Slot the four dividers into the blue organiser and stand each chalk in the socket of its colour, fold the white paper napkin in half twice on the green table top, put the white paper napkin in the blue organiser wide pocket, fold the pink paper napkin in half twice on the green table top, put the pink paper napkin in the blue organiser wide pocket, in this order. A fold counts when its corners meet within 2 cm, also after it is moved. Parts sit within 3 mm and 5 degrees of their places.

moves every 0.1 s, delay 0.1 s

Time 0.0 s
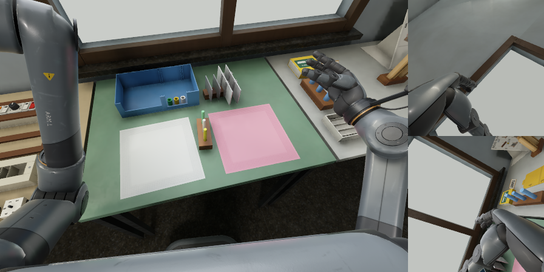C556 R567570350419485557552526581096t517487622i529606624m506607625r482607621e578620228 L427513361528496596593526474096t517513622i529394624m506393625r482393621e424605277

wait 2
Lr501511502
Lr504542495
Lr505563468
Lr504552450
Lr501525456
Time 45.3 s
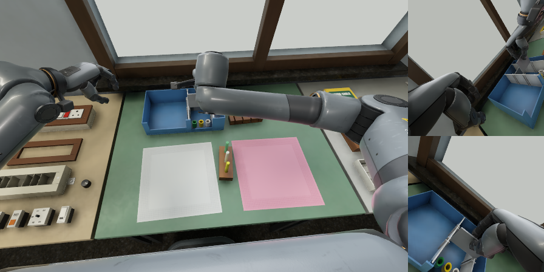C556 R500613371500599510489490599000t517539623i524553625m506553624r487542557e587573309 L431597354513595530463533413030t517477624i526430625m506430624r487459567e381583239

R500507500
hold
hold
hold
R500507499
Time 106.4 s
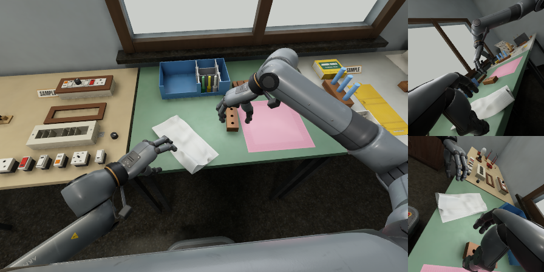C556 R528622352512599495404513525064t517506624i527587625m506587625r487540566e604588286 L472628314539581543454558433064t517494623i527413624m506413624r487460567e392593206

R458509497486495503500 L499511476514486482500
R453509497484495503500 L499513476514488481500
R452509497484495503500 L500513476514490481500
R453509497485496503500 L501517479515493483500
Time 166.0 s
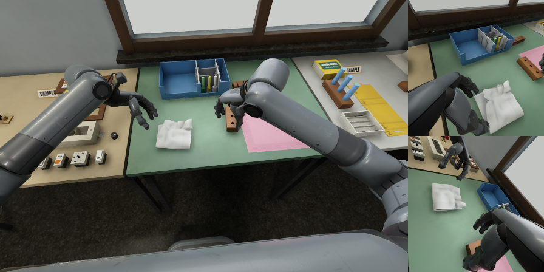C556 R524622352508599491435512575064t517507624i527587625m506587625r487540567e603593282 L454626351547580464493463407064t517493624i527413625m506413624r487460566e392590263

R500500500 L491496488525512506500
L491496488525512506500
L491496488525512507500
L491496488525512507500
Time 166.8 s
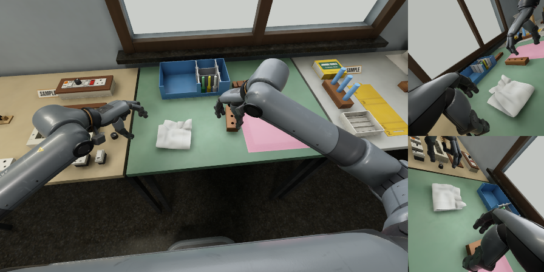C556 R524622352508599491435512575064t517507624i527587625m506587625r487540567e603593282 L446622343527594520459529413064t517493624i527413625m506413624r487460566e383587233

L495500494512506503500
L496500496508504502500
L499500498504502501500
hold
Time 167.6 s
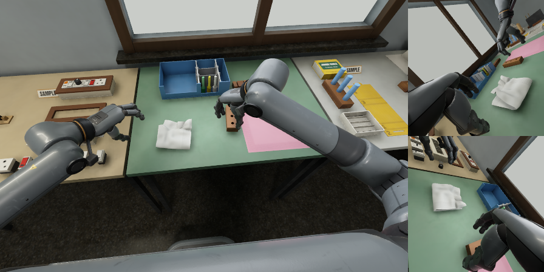C556 R524622351508599492435511575064t517507624i527587625m506587625r487540567e603593282 L444622341524590535450543424064t517493624i527413625m506413624r487460566e382584226

R497497477514489514500t500511500i499488500m500488500 L508499501497479500500
R497497474515487517500t500511500i499488500m500488500 L510499502496476500500
R496499472515487520500t500508500i500495500m500495500 L510500503495474499500
R496501472513489521500t500502500i500496500m500496500 L510500504496474500500
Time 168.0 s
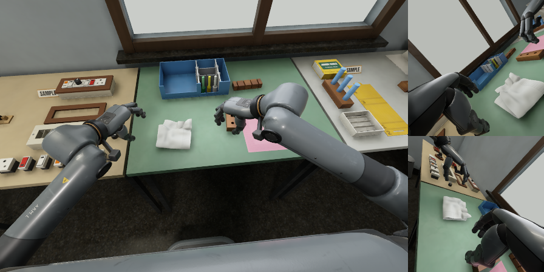C556 R521621343486598512423482562037t517519624i526573625m506573625r487540567e612594267 L447621342513592536477538411064t517493624i527413625m506413624r487460566e397604223

R497504470511494522500t500503500i500498500m500498500 L510500504496473500500e545530515
R498507468508498524500i500497500r500500499 L510500504495473500500
R499511465505504524500t500504499i500497499m500497499r500500497 L510500504495474500500
R500514464503509524500t500501500i500499500m500499500r500500499 L511500504495474500500
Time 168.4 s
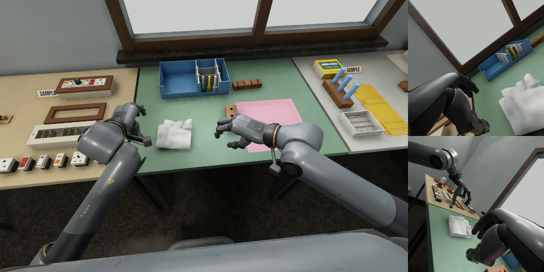C556 R519623329454586524431449551031t517523624i526570625m506570625r487540567e618592244 L450621344500594533514532406064t517493624i527413625m506413624r487460566e416618229

R500517463501513524500i500501500 L511500504495474500500
R500517464500516523500m500501500r500500501 L511501504495474500500
R500516467500519520500m500501500r500500501 L510503504495474500500e523500533
R500514472501519517500 L509506504496475500500e510495536
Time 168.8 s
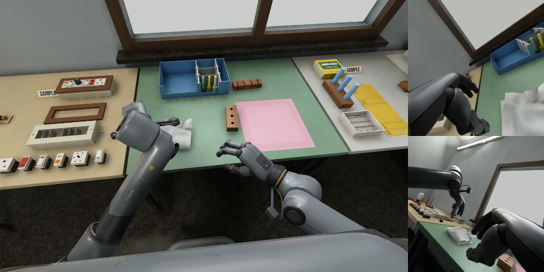C556 R518629314434566537463429560030t517523624i526570625m506570624r487540566e616589221 L454622345490597524549526417064t517493624i527413625m506413624r487460566e433622240

R499512477502516513500e489500478 L507512503496477500500e506495531
R499509483502512510500 L506520502496482500500e511497518
R500505491501507506500 L505526501498490500500e508500503
R500501497500502502500 L502528499
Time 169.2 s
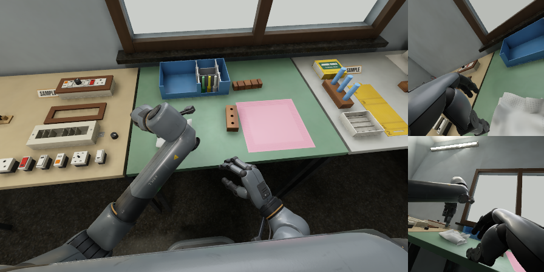C556 R518634305433553553490424564031t517523624i526570625m506570624r487540567e611589209 L457628346484598515572522434064t517493624i527413625m506413624r487460566e437621252

L500525498
L500518499
L500513500
L500508500
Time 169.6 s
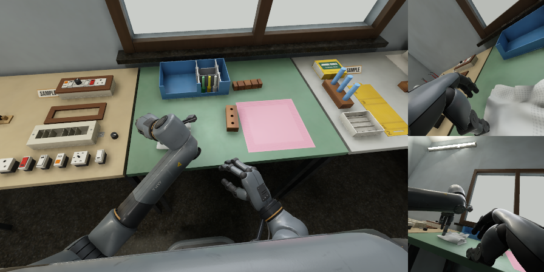C556 R518633305433552553491424564031t517523624i526570625m506570624r487540567e610589209 L457638345484598515573522435064t517493624i527413625m506413624r487460566e437622249

L500504500
L499503500
L499502500
L500502500
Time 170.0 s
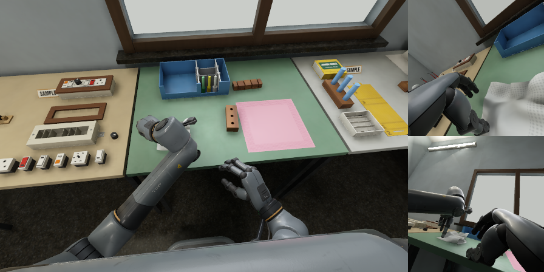C556 R518633305433552553491424564031t517523624i526570625m506570624r487540567e610589209 L457640346484598515573522435064t517493624i527413625m506413624r487460566e437622248

hold
hold
Lt500500499
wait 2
Lt500501500
hold
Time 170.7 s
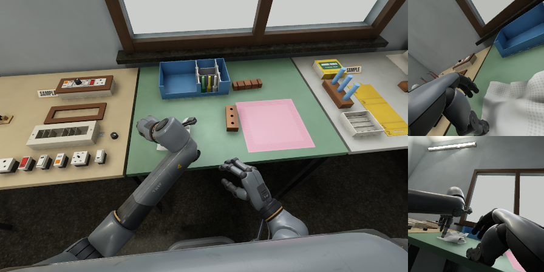C556 R518633305433552553491424564031t517523624i526570625m506570624r487540567e610589209 L457640346484598515573521435064t517493623i527413625m506413624r487460566e437622248

hold
L500502500
L502502502500504500500e491498503
L504502506500511500500e482497503
L507502510500518500500t501501501e479496501
L510502511500523500500
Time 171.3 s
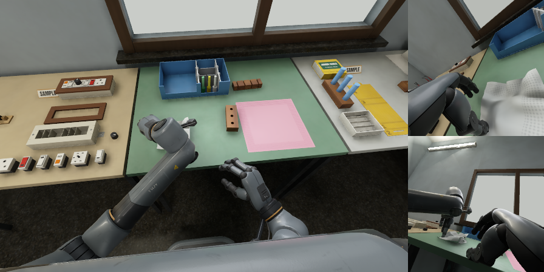C556 R518633305433552553491424564031t517523624i526570625m506570624r487540567e610589209 L458640347486598516565521427064t516494623i527413625m506413624r487460566e433621249

L512502511500525500500
L514502511501526500500
L516502510501526500500t503499500
L517502508501526500500
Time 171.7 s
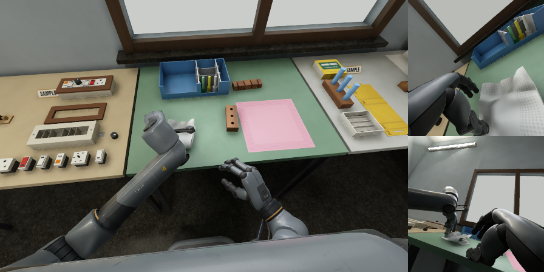C556 R518633305433552553491424564031t517523624i526570625m506570624r487540567e610589209 L464640352492598520535521409065t515495624i527413625m506413624r487460566e425619249

L517502506501526499500
L518502505501526499500e477489505
L519502503501526500500
L520502501500527500500
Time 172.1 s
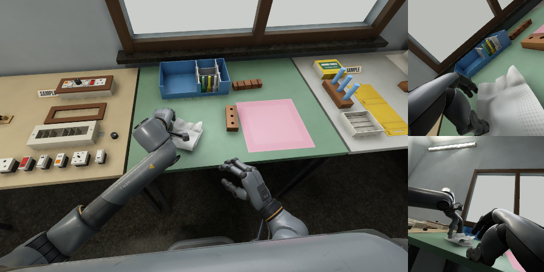C556 R518633305433552553491424564031t517523624i526570625m506570624r487540567e610589209 L471640354500598521499521402064t517493624i527413625m506413624r487460566e417616250

L520502499500526499500t502500500
L520502498500526499500
L520502496501526499500
L519501495501526499500
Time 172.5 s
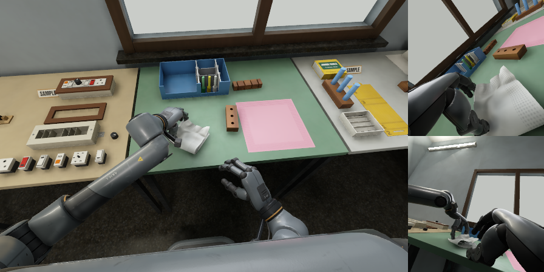C556 R518633305433552553491424564031t517523624i526570625m506570624r487540567e610589209 L480640354508598519462521410064t517493624i527413625m506413624r487460566e409610255

L519501493500526499500
L519502492500526499500
L518501490500526499500
L517501489500526499500
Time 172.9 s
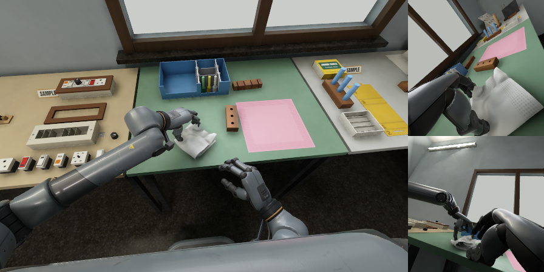C556 R518633305433552553491424564031t517523624i526570625m506570624r487540567e610589209 L488641350514598515431521431064t517493623i527413625m506413624r487460566e401601263

L516501488500526499500t501500500
L514501487500525499500
L512501486500525499500
L511501485499525499500
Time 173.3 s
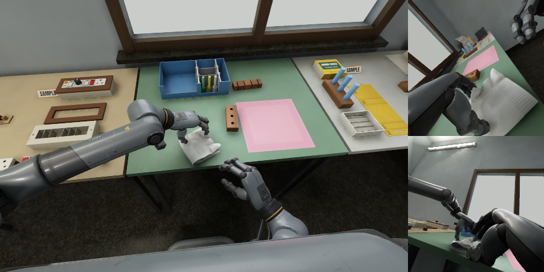C556 R518633305433552553491424564031t517523624i526570625m506570624r487540567e610589209 L494641344519598509410521461064t517494623i527413625m506413624r487460566e397589273

L510501484499525499500t500500501
L509501483499526499500
L507501483499526499500
L506501482500526499500t501499500
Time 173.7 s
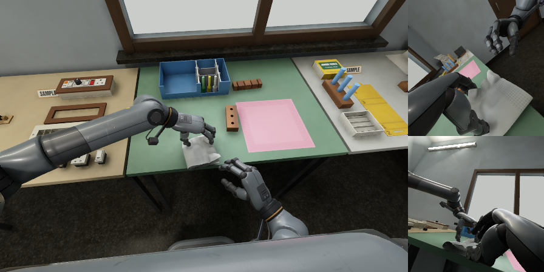C556 R518633305433552553491424564031t517523624i526570625m506570624r487540567e610589209 L498641338521598500402521497065t516495624i527413625m506413624r487460566e399583280

L504502482500526499500i500502500m500502500
L501502482499526500500t501497500r500500498
L499502483499526500500i500502500m500502500r500500497
L498501484499525500500t501497500i500502500m500502500
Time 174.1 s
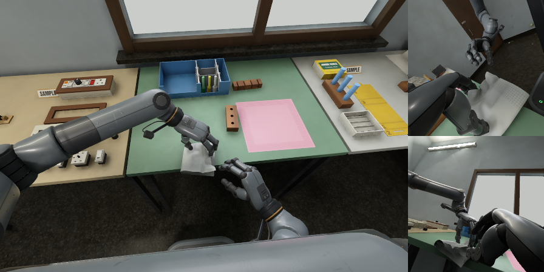C556 R518633305433552553491424564031t517523624i526570625m506570624r487540567e610589209 L499641330520598492408521534063t516494624i527415625m506414625r487460565e404584285

L497501485499523500500t501498500r500500498
L496501488499518500500r500499499
L497501492500513500500i500501500m500501500e506497506
Li500501500m500501500
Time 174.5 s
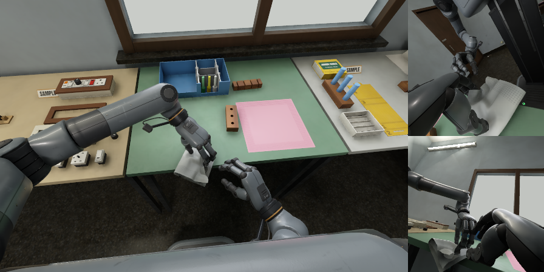C556 R518633305433552553491424564031t517523624i526570625m506570624r487540567e610589209 L497641324517598486423522560059t516492624i527416625m506416625r487459563e409584289

L499501499r500500501
Li500501500
L500501500m500501500r500501502
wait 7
R510502500501499501500 L499499501495499494500
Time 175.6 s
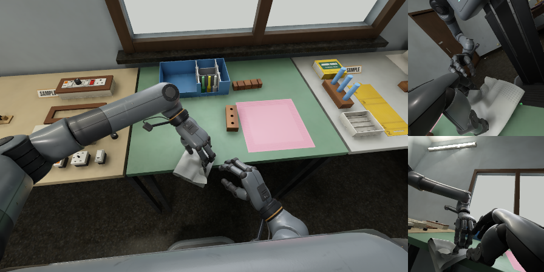C556 R518633305433552553491424564031t517523624i526570625m506570624r487540567e610589209 L497641324517598486425522563058t516491624i527417625m506417625r487460565e410583290

R522504499503498502500 L497497503490498488500r500500501
R530504499504497503500 L496497504489497486500
R532504499504496503500 L498497505490496487500
R530504498504496503500 L505499506493493492500
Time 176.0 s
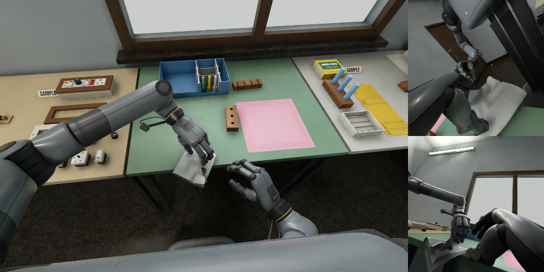C556 R526634305431549553491421561031t517523624i526570625m506570624r487540567e617583216 L496639324530593477428538558058t517491624i527417625m506417625r487460566e411586288

R526504498503497503500 L512500508497490497500i500501500
R521503499503498502500 L517501510499487499500
R516502500502499502500 L519501510500486500500m500501500
R509502500 L520501510500485500500e499502497
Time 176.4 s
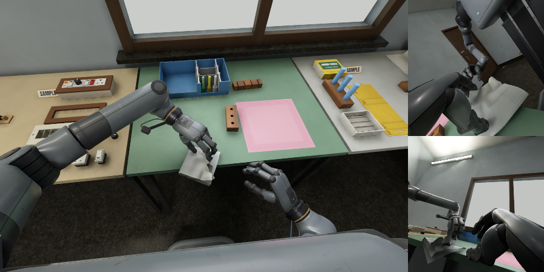C556 R538635304426543552491418557031t517523624i526570625m506570624r487540567e623576223 L501638328539589476424546546057t517491624i527418625m506417625r487460566e412589287

R503501500 L520501509500485499500t499500500e498502497
L520501507500485500500i500501500
L520501506500485500500
L520501505500486499500
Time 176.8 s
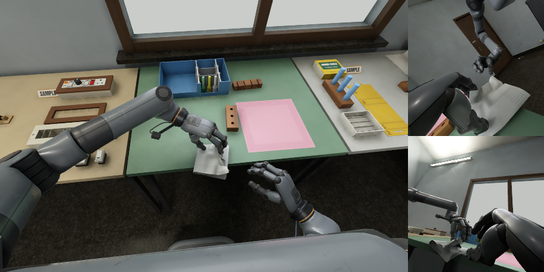C556 R540636304426542552492418556031t517523624i526570625m506570624r487540567e623575223 L510639332543589485416546528056t517490624i527418625m506418625r487460566e411589286

L517500503500488499500m500501500
L510500501500492499500
hold
hold
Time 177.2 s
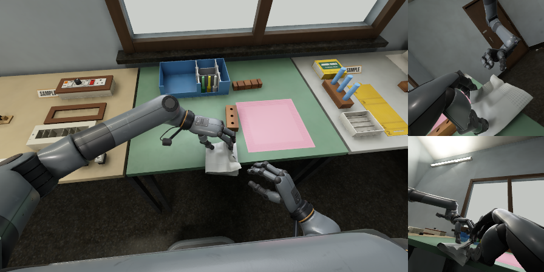C556 R540636304426542552492418556031t517523624i526570625m506570624r487540567e623575223 L516638333545589492412546514055t517490624i527419625m506419625r487460566e411591284

hold
Li500501500
L500499500
L500497500
L504492500t500499500
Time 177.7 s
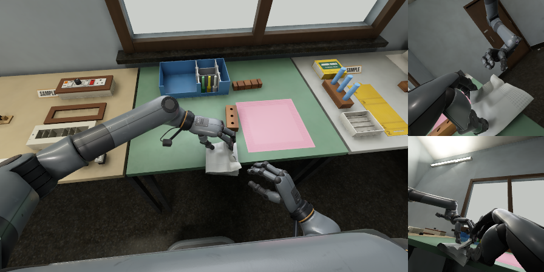C556 R540636304426542552492418556031t517523624i526570625m506570624r487540567e623575223 L516638333546589492412547513054t516490624i527420625m506419625r487460566e410591284

L510486500
L510477500500498501500t500501500i500496500m500496500r500500501
L504468500498494503500t500504500i501493500m500494500e488479507
L497469498496488506500e480472505
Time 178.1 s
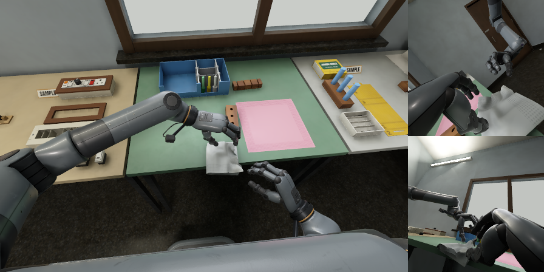C556 R540636304426542552492418556031t517523624i526570625m506570624r487540567e623575223 L519631333545589493412545511056t516490624i527418625m506417625r487460566e410589286

L494479497494482509500i500497500e478470502
L494488495493478510500e481473500
L494492495493477510500e486481498
L495495494492477510500e492495495
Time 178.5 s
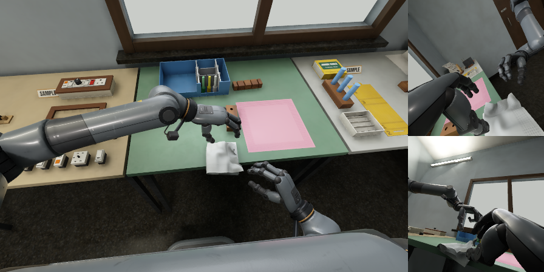C556 R540636304426542552492418556031t517523624i526570625m506570624r487540567e623575223 L517623332534594496407533482064t516493624i527413625m506413625r487460567e402577287

L495498495492477510500
L495501496493476510500
L495502497493476510500
L495503497493476510500
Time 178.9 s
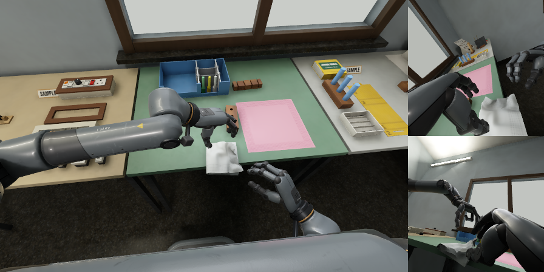C556 R540636304426542552492418556031t517523624i526570625m506570624r487540567e623576223 L514623330521598495415515449064t516494624i527413625m506413625r487460567e401578285

L495505497493476511500
L494506497493477511500
L494508496492477511500
L495509496492477510500
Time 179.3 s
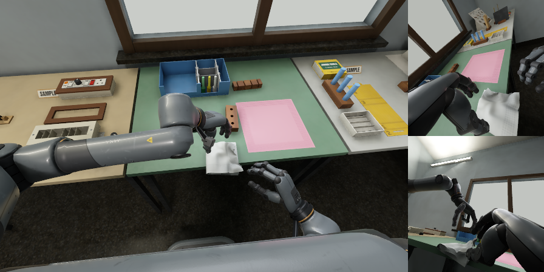C556 R540636304426542552492418556031t517523624i526570625m506570624r487540567e623576223 L511625328508599489437497422064t516494624i527413625m506413625r487460567e405583285

L495509497493478510500e517503511
L495509497494480510500
L495508497494483509500
L496507498495486507500
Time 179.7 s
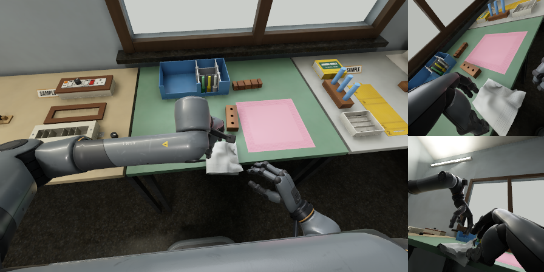C556 R540636304426542552492418556031t517523624i526570625m506570624r487540567e623575223 L508628327499598480466481408064t516494624i527413625m506413625r487460567e412585289

L497506498497489505500
L499504498498493503500
L499502500499497502500
hold
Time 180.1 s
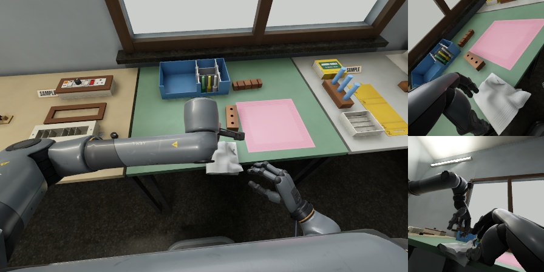C556 R540636304426542552492418556031t517523624i526570625m506570624r487540567e623575223 L507630326495597475481475405064t516494624i527413625m506413625r487460567e416587291

L500500500500500500500
hold
Rt500495500i500505500m500505500 L502501500500496500500
Rt500489500i501511500m500511500 L505503500499489500500
Rt500484500i501515500m500516500 L508505501498483500500
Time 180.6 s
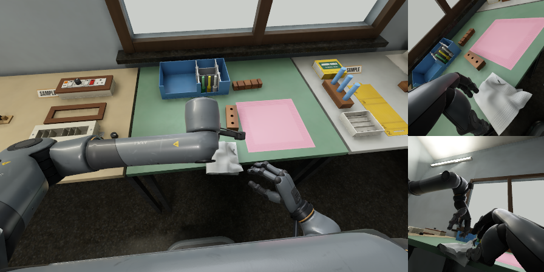C556 R540636304426542552492418556032t517522624i526571625m506571624r487540567e623575223 L507631326496597475484475405064t516494624i527413625m506413625r487460567e417587291

Ri501512500 L510505501498479500500
L510507501499479500500
L509509501499481500500
L506512500499486500500
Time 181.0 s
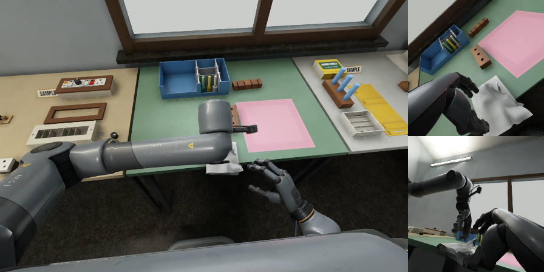C556 R540636304426542552492418556062t517507624i527586625m506586624r487540567e623575223 L511633326503596473511472404064t516494624i527413625m506413625r487460567e425591292

L503514500500492500500
L501514500e502502499
L501510500500499500500
L500506501
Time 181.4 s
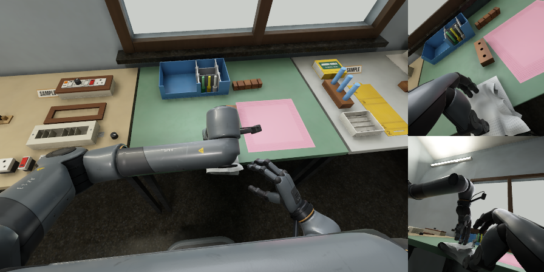C556 R540636304426542552492418556064t517506624i527587625m506587624r487540567e623575223 L514638326507596473524472407064t516494624i527413625m506413625r487460567e429594291

L500505500
L497503501500504500500
L492503504500511500500i500499500
L488503507500517500500
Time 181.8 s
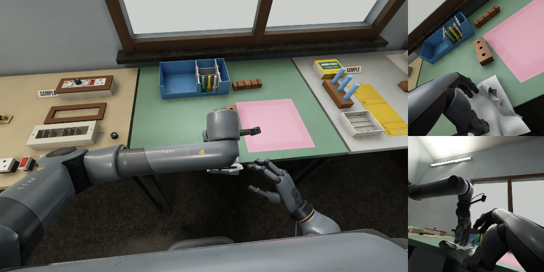C556 R540636304426542552492418556064t517506624i527587625m506587624r487540567e623575224 L513640327507596473523472407063t516494624i527414625m506414624r487460567e428594291

L485503508499521500500i500498500m500498500
L484502508499522500500i500497500
L484502507499522500500i500496500m500497501
L484502506499522500500e479485499
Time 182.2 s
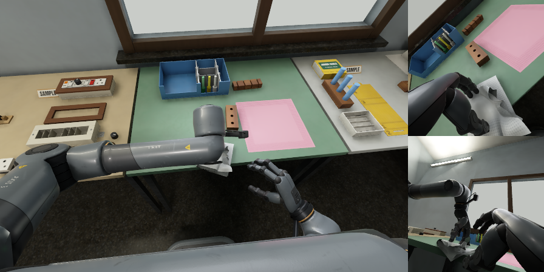C556 R540636304426542552492418556064t517506624i527587625m506587624r487540567e623575224 L508640330499596472496472404062t516494624i527415625m506414624r487460567e420590291

L484503505499523500500m500497501
L485503503499523501500i500497500
L485503501499522501500m500497500
R494501499501499500500 L485503499499522500500i500499500
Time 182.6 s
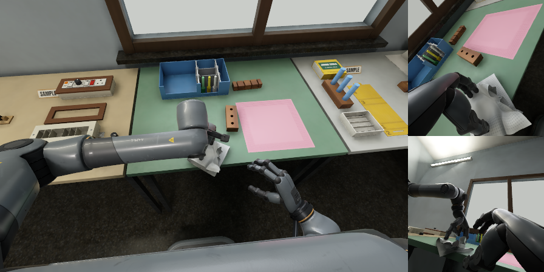C556 R540636304426542552492418556064t517506624i527587625m506587624r487540567e623576224 L502640332490596474464472411065t516494624i527412625m506413625r487460567e412585290

R485504496503498501500 L485503497499522500500
R478506495504498502500 L486503494499522501500i500501500
R476506494504498502500 L486503492499522501500i500502500
R476506494504497501500 L487503490499523501500i500503500
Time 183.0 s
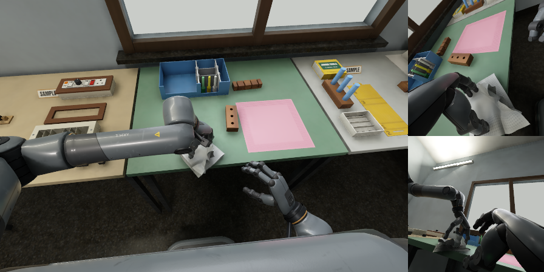C556 R535637303424539552492415553064t517506624i527587625m506587624r487540567e621581223 L496640331483596479438473427067t516494624i527410625m506411624r487460567e406580288

R476507494504497501500 L487503489499523501500m500501500
R476507494504498502500 L487503487499523501500
R476507494503498502500 L487503487499522501500i500502501e489486498
R478506494503497502500 L489503487499520501500
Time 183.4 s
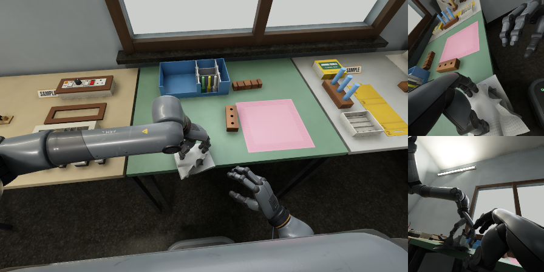C556 R523640299421533551493412547064t517506624i527587625m506587624r487540567e615592223 L490641326476596487415473454065t516494624i527412624m506412624r487460567e399574286

R480505495503497501500 L490503488498517501500
R486504497503498501500 L493503491498512501500i500502500m500501501
R493502499 L496503496499506501500
L498503498
